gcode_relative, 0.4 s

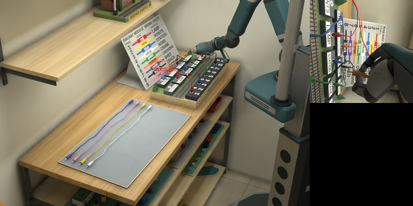R 564 90 1016, 63 -38 -68, 58 81 9, 1, tips 17 34 106, 19 56 108, 7 45 63. Base. Camera -1200 1541 2102, 71 -47 -52, -55 -84 0

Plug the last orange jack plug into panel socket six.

G91 G1 X19.8 Y-61.4 Z-42.8 A-5.4 B-1.5 C-3.4 S0.0
